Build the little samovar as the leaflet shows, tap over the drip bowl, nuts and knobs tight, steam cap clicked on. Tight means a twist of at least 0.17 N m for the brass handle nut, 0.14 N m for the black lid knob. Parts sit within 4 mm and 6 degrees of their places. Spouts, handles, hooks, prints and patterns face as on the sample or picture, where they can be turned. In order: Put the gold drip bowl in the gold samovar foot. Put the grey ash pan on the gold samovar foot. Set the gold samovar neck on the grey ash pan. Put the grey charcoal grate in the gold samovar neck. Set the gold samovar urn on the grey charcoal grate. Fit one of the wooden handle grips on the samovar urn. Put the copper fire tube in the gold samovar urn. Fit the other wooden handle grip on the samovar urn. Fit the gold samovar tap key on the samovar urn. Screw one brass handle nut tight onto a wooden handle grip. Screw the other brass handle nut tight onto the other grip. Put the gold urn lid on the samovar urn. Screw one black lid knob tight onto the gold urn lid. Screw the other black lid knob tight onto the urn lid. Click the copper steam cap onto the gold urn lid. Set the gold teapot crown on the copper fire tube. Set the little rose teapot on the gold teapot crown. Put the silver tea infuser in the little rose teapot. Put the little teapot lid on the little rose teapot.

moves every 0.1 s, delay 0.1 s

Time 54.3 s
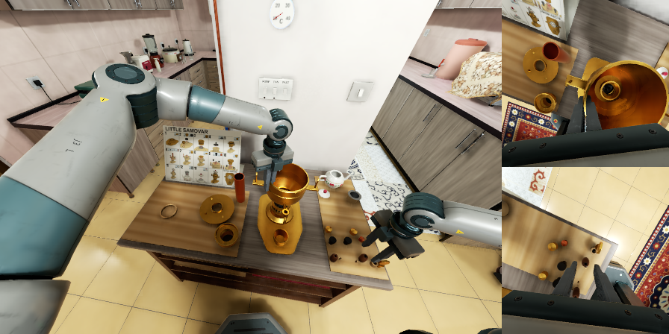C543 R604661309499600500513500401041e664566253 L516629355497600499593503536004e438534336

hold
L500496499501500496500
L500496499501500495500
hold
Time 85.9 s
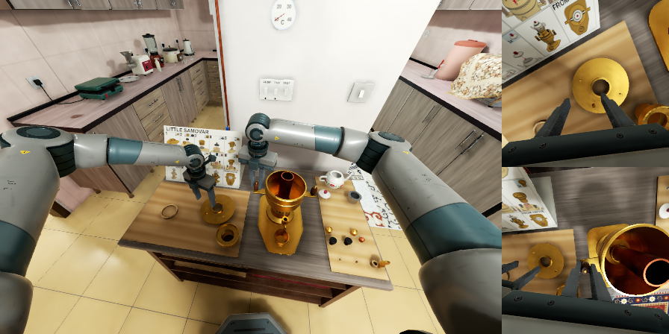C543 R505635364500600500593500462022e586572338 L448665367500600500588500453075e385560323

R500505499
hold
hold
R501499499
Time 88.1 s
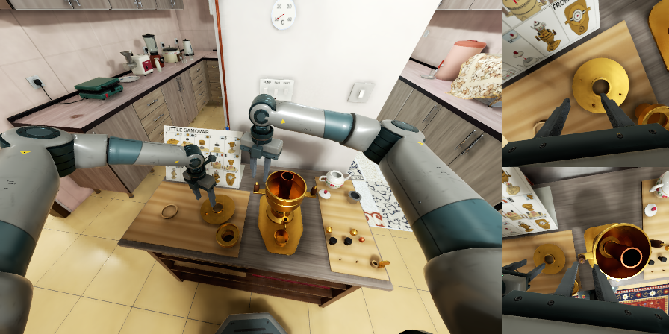C543 R509618362500600500590500456036e589564339 L448665367500600500588500453075e385560323

R561477466500516500500e560476477
R568491462499517500500
R571502460499517500500
R571510460499518500500
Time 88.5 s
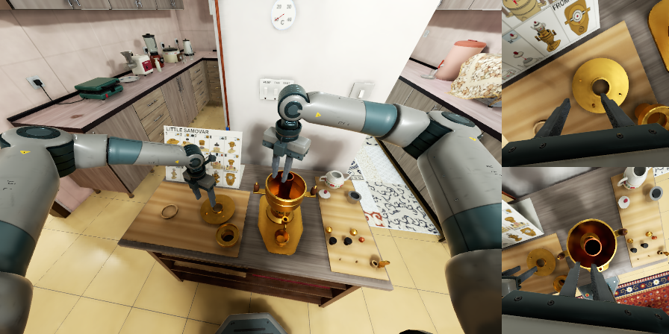C543 R527611352500600501581501441026e606556332 L448665367500600500588500453075e385560323

R570516460499519499500
R569520461499520499500
R569523461499520499500
R568525462499520500500e560511438
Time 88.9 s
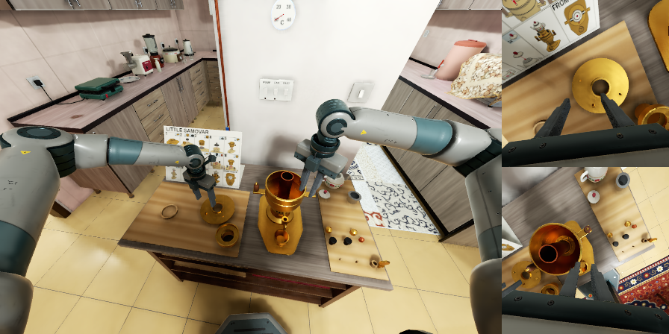C543 R549617340500600501567501426026e628559318 L448666367500600500588500453075e385560323

R567527462499520500500e556508434
R566529462500520500500
R565531462500520499500
R565532463500520499500
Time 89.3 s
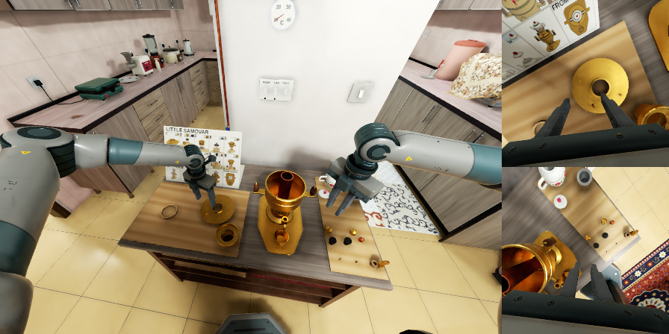C543 R571626329500600501549501413026e647562297 L448666367500600500588500453075e384560323

R564533464500520500500
R564534464500519500500
R563535464500519500500
R561537465500518499500
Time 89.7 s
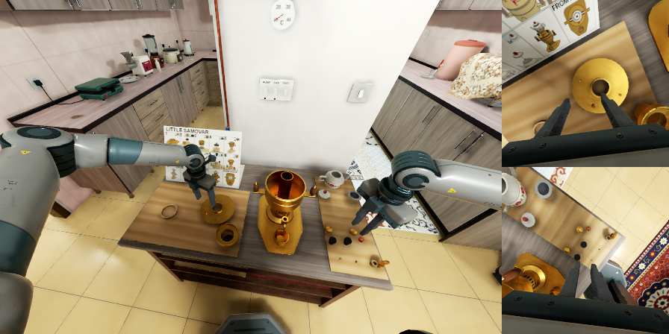C543 R592637317499600500529501404026e660563272 L448665367500600500588500453075e384560323

R559537467500518499500
R553535470500517499500
R546531474500516500500
R535526479500515500500
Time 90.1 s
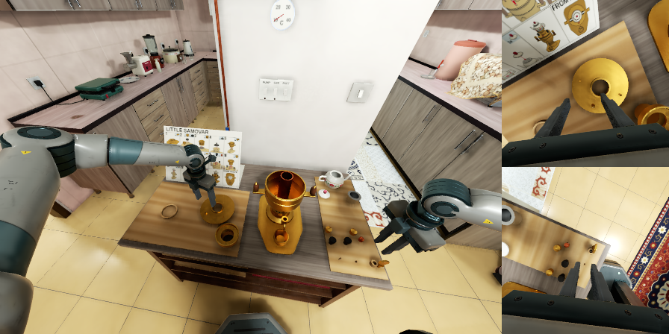C543 R610649308500600500509500400026e665559249 L448665367500600500588500453075e384560324

R524521485500513500500
R514514491500509499500
hold
hold
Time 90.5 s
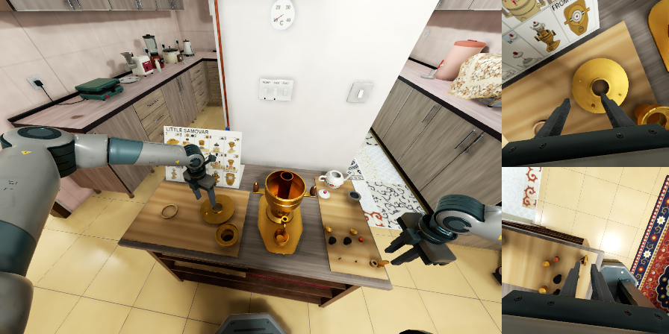C543 R618656303500600500496500400026e666556241 L447665367500600500588500453075e384560324

R500499499500501500500
hold
hold
R499499499
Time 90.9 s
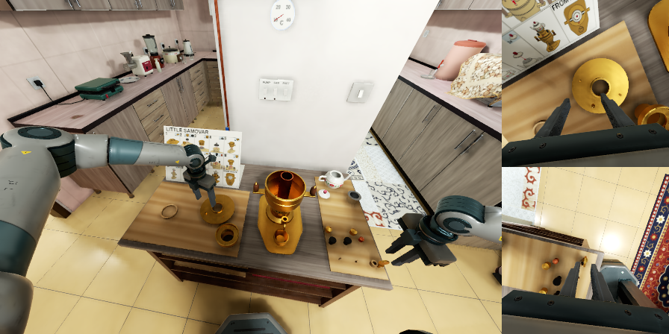C543 R618656303500600500495500400026e666556240 L448665367500600500588500453075e384560324

hold
hold
R497499499
hold
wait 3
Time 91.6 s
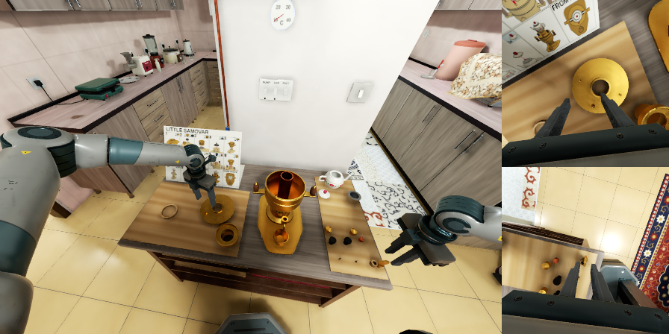C543 R618656303500600500495500400026e666556241 L448665367500600500588500453075e384560324

R499510500
R499521500500499500500
R499530500
R499532500
R499527499
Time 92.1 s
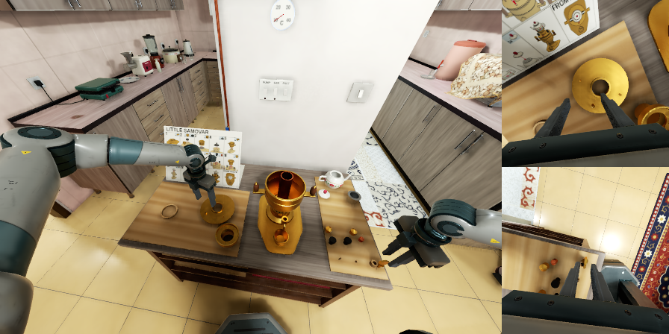C543 R618661303500600500495500400026e666557243 L448665367500600500588500453075e384560324

R500520499
R499512499
hold
R499501499
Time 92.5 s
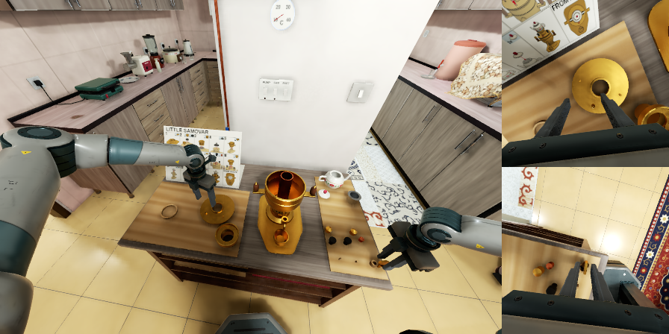C543 R618669303500600500495500400026e666560246 L447665367500600500588500453075e384560324

R500499499500500499474
hold
hold
R499499499
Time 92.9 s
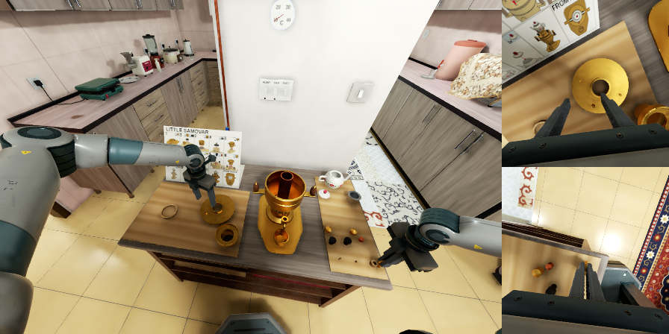C543 R618669303500600500495500400005e666560247 L447665367500600500588500453075e384560324

hold
hold
R499485499
R497470499
R489456503
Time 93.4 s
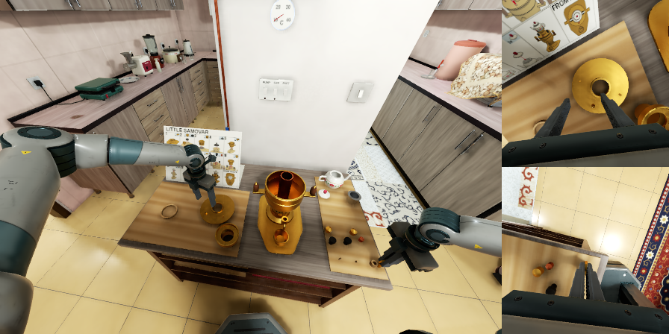C543 R618668303501600500495500400005e666560246 L447665367500600500588500453075e384560323

R477449506
R461449512500501500500
R447450517
R437455521
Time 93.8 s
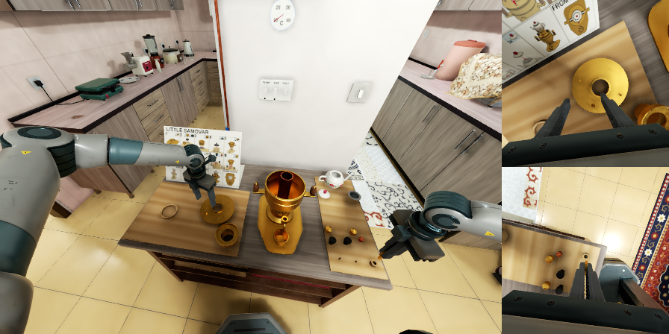C543 R610653306501600500495500400005e666558246 L447665367500600500588500453075e384560324

R431459523500501500500e485517572
R428463524
R426466524500501500500
R425469524500501500500
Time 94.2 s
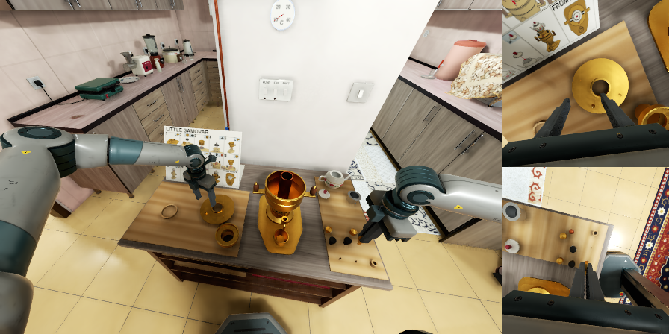C543 R589640314501600500494500400005e662564266 L448665367500600500588500453075e384560323

R424472524
R423475525500502501500e445506588
R422478525e439502584
R422482525e434501578
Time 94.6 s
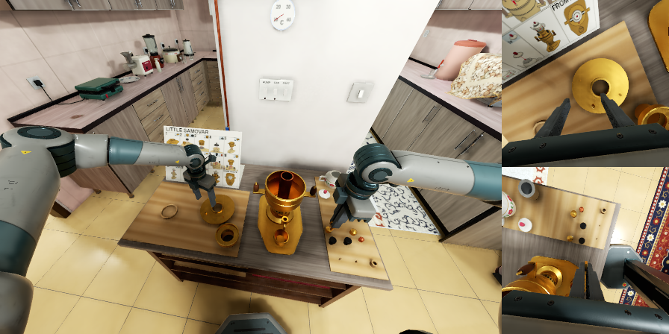C543 R565631322500600500492500400005e648567294 L448665367500600500588500453075e385560323

R423487524501501500500e431501571
R430494522501501500500
R439501519
R456509513500501501500
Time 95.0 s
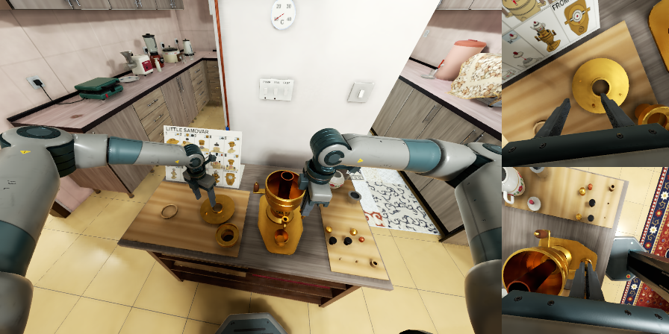C543 R542627330501600500491500400005e628567318 L448665367500600500588500453075e385560323

R472514508
R486513504
hold
hold
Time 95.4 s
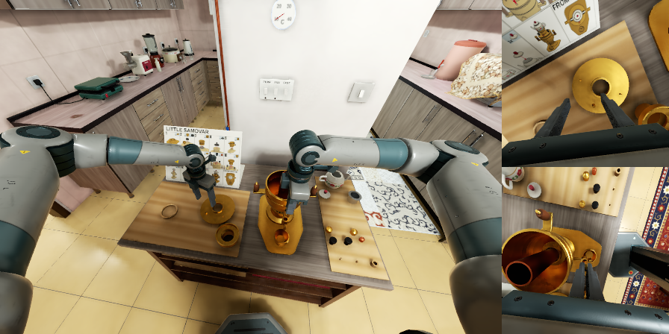C543 R533631333500600500490500400005e617570325 L448665367500600500588500453075e385560323

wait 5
R501499498
hold
hold
R501499499
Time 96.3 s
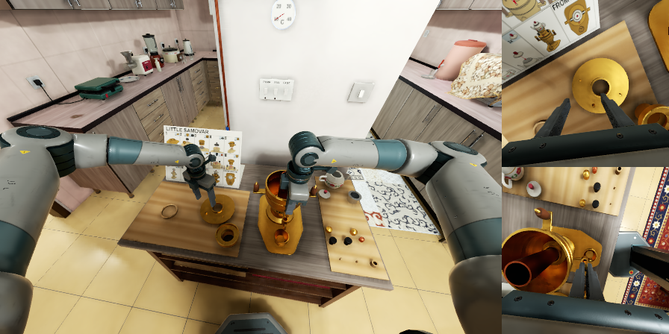C543 R532632333500600500490500400005e616571325 L448665367500600500588500453075e385560323

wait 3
R499501499
R498502500
R498504500
R498505500
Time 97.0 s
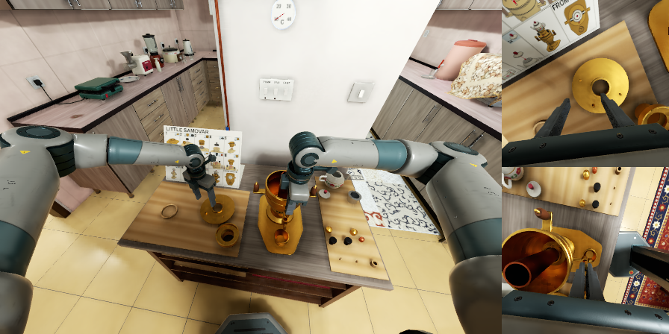C543 R532632333500600500490500400005e617571325 L448665367500600500588500453075e385560323

R498506500501501499500
R498506499
R499505499
R499505499500500500500
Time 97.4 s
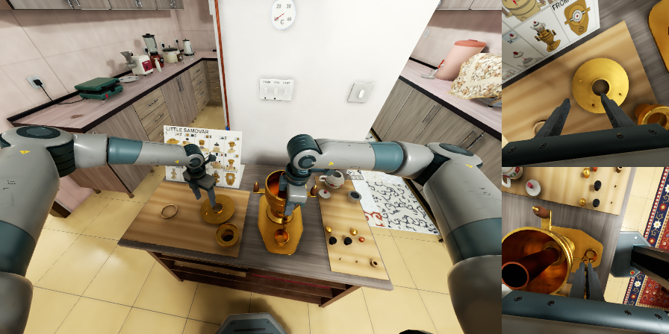C543 R532634333501600500489500401005e615573326 L448665367500600500588500453075e385560323

R500505499
R500506499
R500506499
R500506499
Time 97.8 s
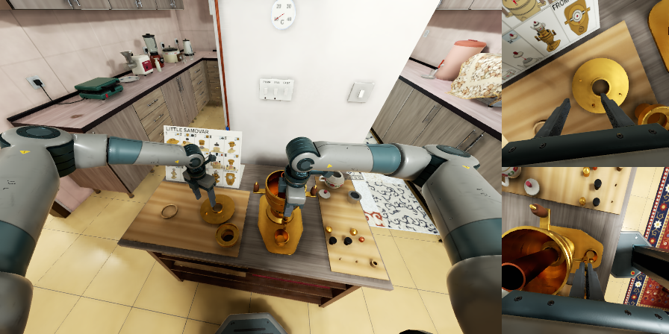C543 R532636333501600500489500401005e615574326 L448665367500600500588500453075e385560323

R500506499
R500506499
R500506499
R500506499
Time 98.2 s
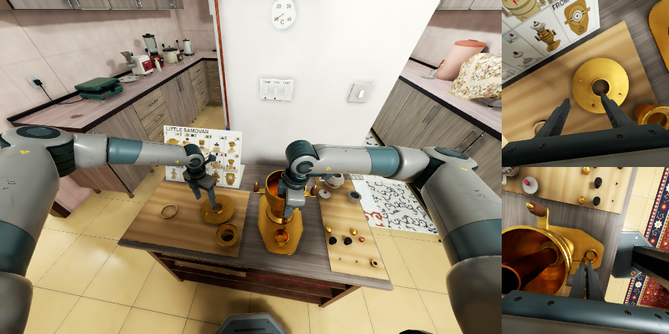C543 R532639333501600500489500401005e615575325 L448665367500600500588500453075e385560323

R500506499
R500506499
R500506499
R500505499
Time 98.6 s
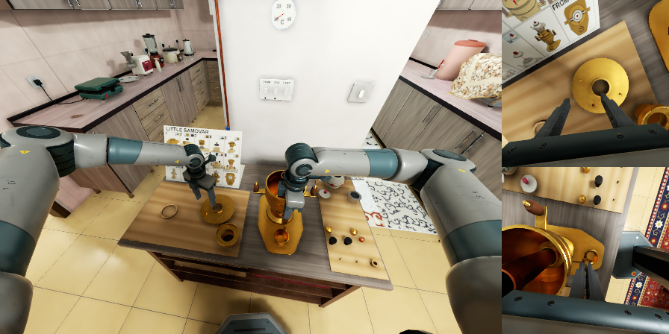C543 R532641333501600500489500401005e615577325 L448665367500600500588500453075e385560323

R500504499
hold
R500500499
R500499499
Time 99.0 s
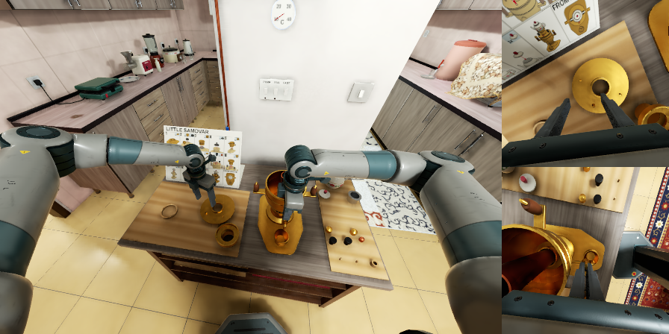C543 R532642333501600500489500401005e615578325 L448665367500600500588500453075e385560323

hold
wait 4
R500499499500500500515
hold
hold
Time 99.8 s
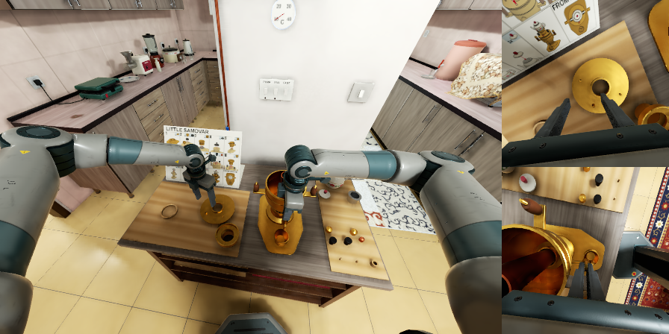C543 R532642333501600500489500401020e615577325 L448665367500600500588500453075e385560323

hold
hold
hold
hold
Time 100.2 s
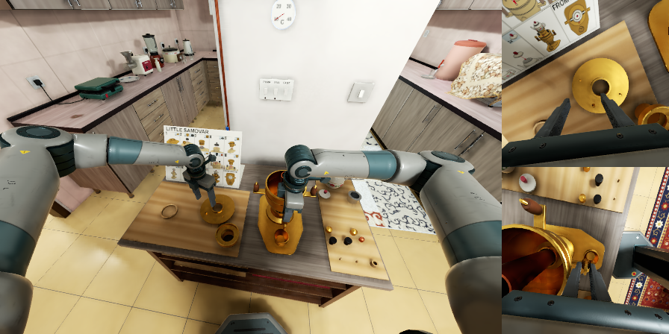C543 R532642333501600500489500401020e615577325 L448665367500600500588500453075e385560323

hold
hold
R500486499
R500472499500499500500
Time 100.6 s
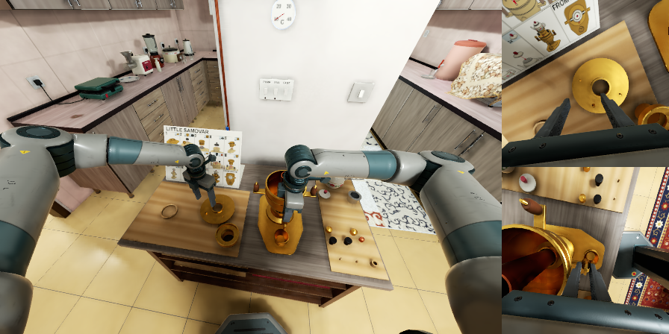C543 R532642333501600500489500401020e615577325 L448665367500600500588500453075e385560323

R501455499500493500500
R503447498500486500523
R510448499500479500500
R520456500500474500500
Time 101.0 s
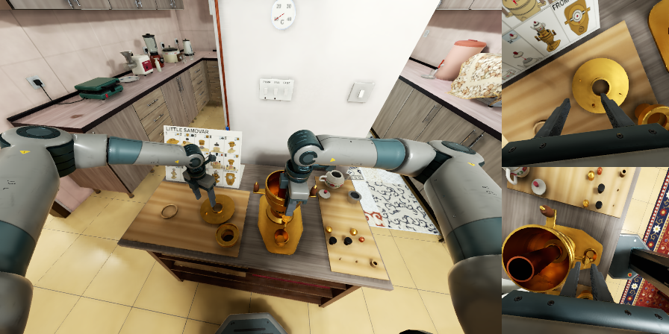C543 R532629333500600500498500400040e616571326 L448665367500600500588500453075e385560323

R536472502500471500500
R550487503500468500500
R561505504500467500500
R566519504500465499500e553505452
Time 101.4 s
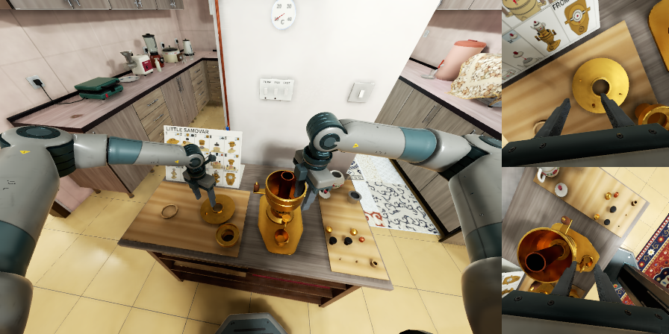C543 R544620335500600501530500405043e624564321 L448665367500600500588500453075e385560323

R566532504500464499500
R564540504500463499500
R559548504500463499500
R555553504500464500500
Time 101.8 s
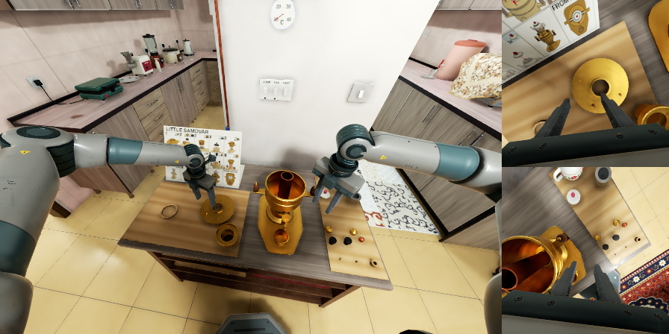C543 R564630336500600500564500423043e640567305 L448665367500600500588500453075e384560323

R548558503500465500500
R541560502500465499500
R530557501501466499500
R521552501501468499500
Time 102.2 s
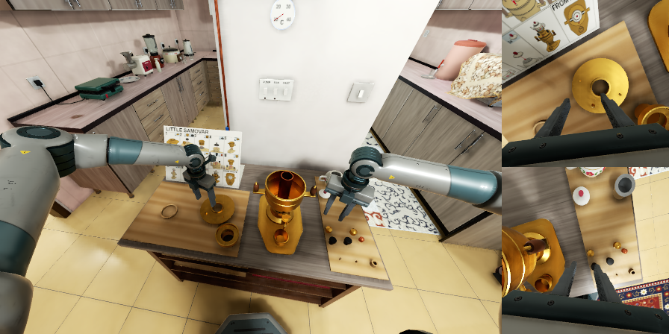C543 R579649338500600500588500453043e649572292 L448665367500600500588500453075e384560323

R512542500501471500500
R506532500500474500500e498508501
R502519500501482500500
R500510499
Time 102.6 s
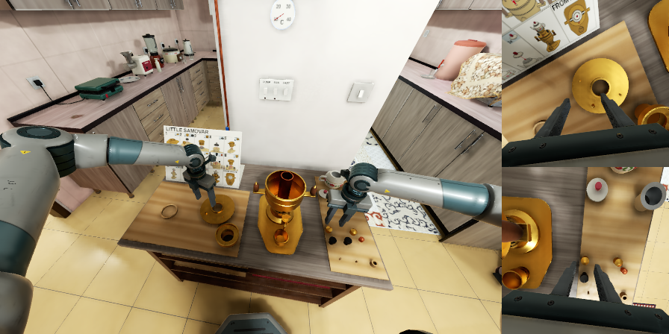C543 R583663338500600500599500484043e650576289 L448665367500600500588500453075e384560323

hold
R499500499500498500500
hold
hold
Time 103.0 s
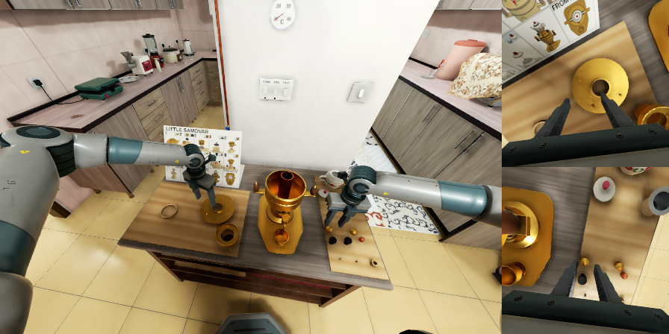C543 R584664338500600500599500490043e650576289 L448665367500600500588500453075e384560323

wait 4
R499498499
hold
hold
R498509499
R498520499500501500500
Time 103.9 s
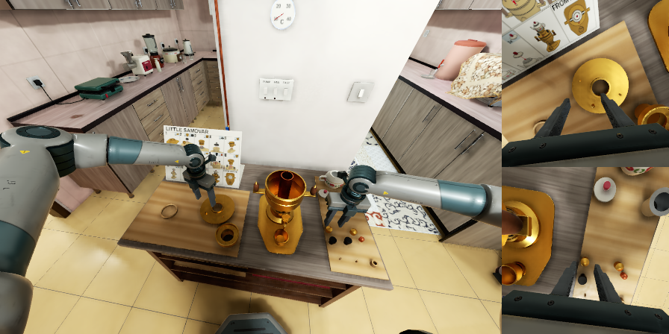C543 R583664338500600500599500490043e650576289 L448665367500600500588500453075e384559323

R498528499
R499530499
R499525499
R499519499
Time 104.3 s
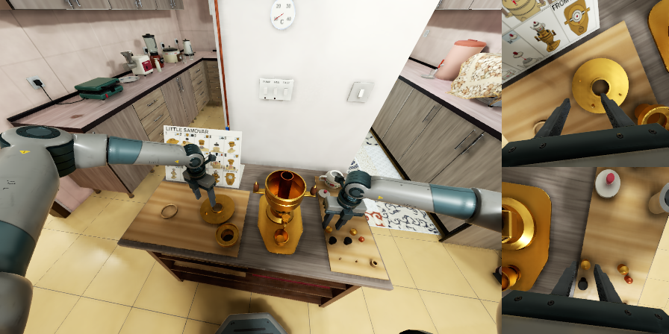C543 R583671338500600500599500489043e649579290 L448665367500600500588500453075e384560323

R499511499
hold
hold
R500500499501500499460
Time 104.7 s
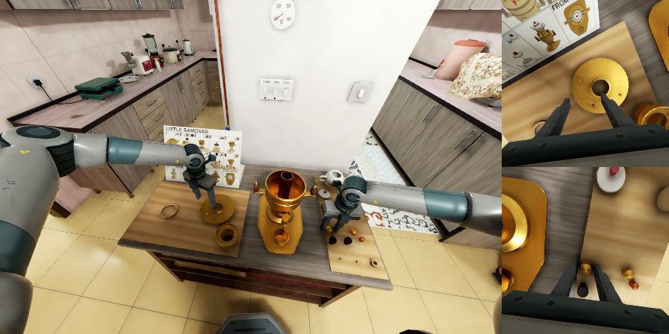C543 R583677338500600500599500489043e648582290 L448665367500600500588500453075e384559323

R500499499501500499460
R499499499500500500469
R499499499500500500500
hold
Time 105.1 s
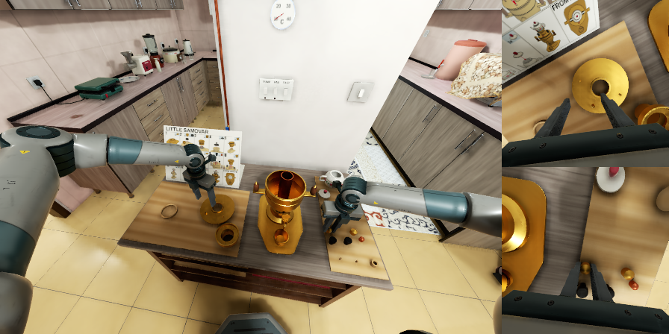C543 R583677338500600500599500489023e648582290 L448665367500600500588500453075e384560323

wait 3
R499485499500499500500
R499470499500498500500
R497450500500495500500
R494437500500491500500
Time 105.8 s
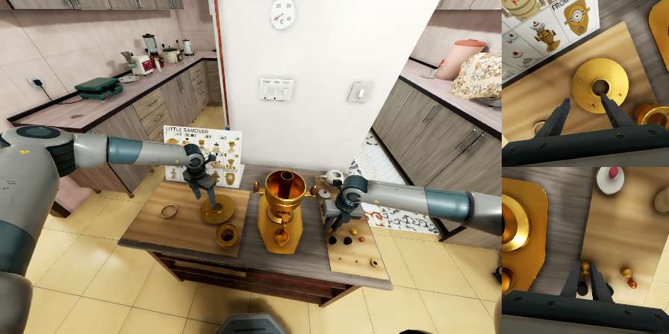C543 R583674338500600500599500490023e648581290 L448665367500600500588500453075e384559323

R489428503500488500500e501470509
R484424504500487500500
R476424507499485500500
R470427509499484500500
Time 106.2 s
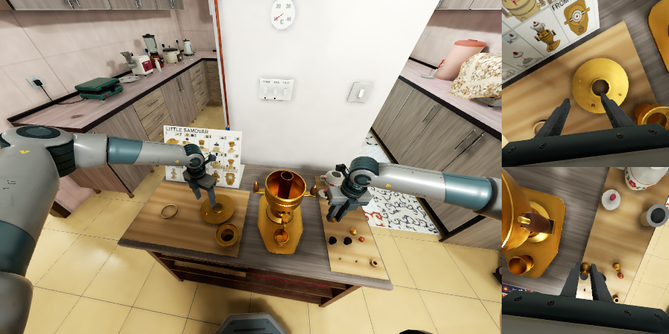C543 R580653339500600501600500501023e650572291 L448665367500600500588500453075e384560323

R462431511499483499500
R455435514500483500500
R448442516500483500500
R443448518500482500500
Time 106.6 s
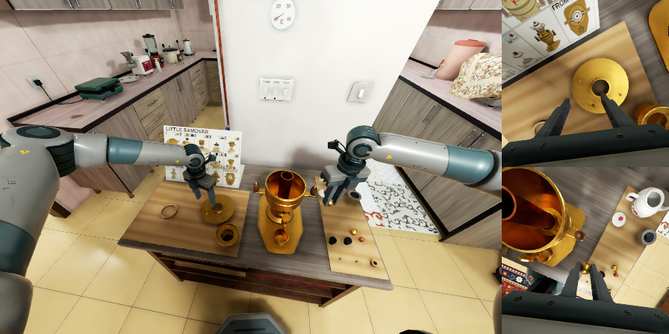C543 R570630343500600500598500519023e644565301 L448665367500600500588500453075e384560323

R437456520500482500500e448479553 Le502501501
R433463521500482500500
R429471523500482500500
R427479523501482500500
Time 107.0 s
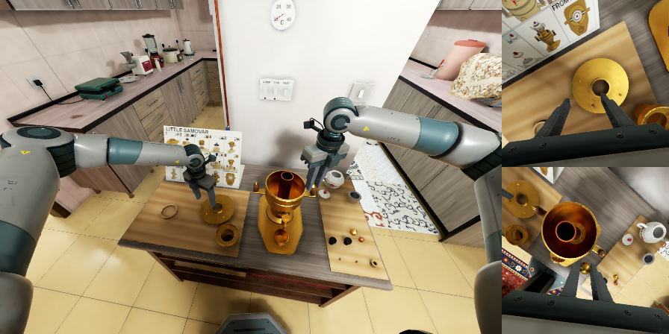C543 R551616349500600500593500538023e629559317 L448666367500600500588500453075e385560323

R425486524501482500500
R425494524501483500500
R427504524501483501500
R430513522501484501500
